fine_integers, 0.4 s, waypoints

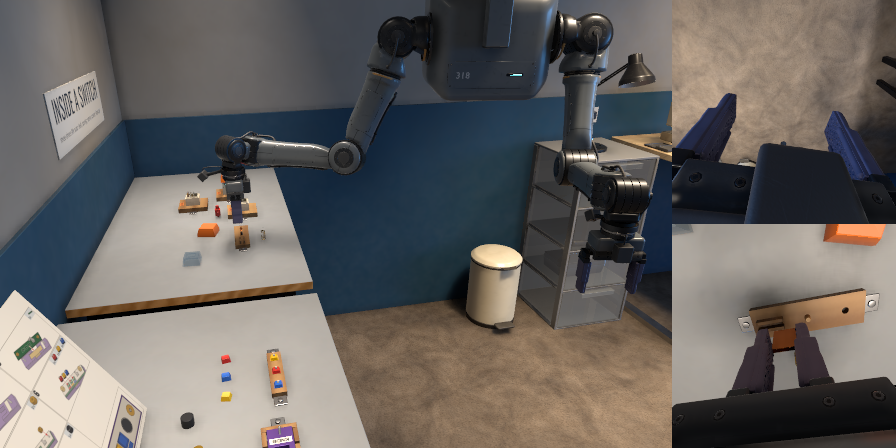R 100 -709 84, 0 0 -100, -96 -26 0, 25. L 495 194 89, 0 0 -100, 0 -100 0, 94. Base. Camera 1476 -327 643, -92 -6 -39, -6 100 -2
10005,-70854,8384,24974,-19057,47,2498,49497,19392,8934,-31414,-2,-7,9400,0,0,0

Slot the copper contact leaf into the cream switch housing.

-4959,-75212,11227,24969,-19054,13,1962,49461,19363,8892,-31416,-1,0,9400,-2,-8,1
